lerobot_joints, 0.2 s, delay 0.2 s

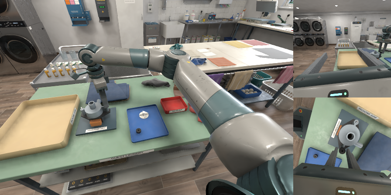R joints 92 17 -85 84 -89 95 -27, 653 -37 133, 0 0 -100, 100 7 0, 35. L joints -23 37 75 140 -87 63 -3, 393 512 303, 97 -22 -7, -21 -97 13, 128. Torso joints 691. Base. Head -25 40. Camera 131 -35 566, 69 -33 -64, -43 -90 0
{"right_j1.pos": 91.7, "right_j2.pos": 17.0, "right_j3.pos": -85.4, "right_j4.pos": 83.7, "right_j5.pos": -89.0, "right_j6.pos": 95.4, "right_j7.pos": -27.1, "right_grip.pos": 27, "left_j1.pos": -22.7, "left_j2.pos": 36.9, "left_j3.pos": 74.8, "left_j4.pos": 140.0, "left_j5.pos": -86.9, "left_j6.pos": 62.8, "left_j7.pos": -2.7, "left_grip.pos": 100, "t1.pos": 690.8, "forward.pos": 0.0, "left.pos": 0.0, "turn_left.pos": 0.0, "pan.pos": -25.3, "tilt.pos": 39.7}

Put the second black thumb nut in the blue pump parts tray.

{"right_j1.pos": 91.8, "right_j2.pos": 16.9, "right_j3.pos": -85.5, "right_j4.pos": 83.7, "right_j5.pos": -89.0, "right_j6.pos": 95.4, "right_j7.pos": 33.3, "right_grip.pos": 27, "left_j1.pos": -22.7, "left_j2.pos": 36.9, "left_j3.pos": 74.8, "left_j4.pos": 140.0, "left_j5.pos": -86.9, "left_j6.pos": 62.8, "left_j7.pos": -2.7, "left_grip.pos": 100, "t1.pos": 690.7, "forward.pos": -0.1, "left.pos": -0.1, "turn_left.pos": 0.0, "pan.pos": -25.2, "tilt.pos": 39.7}
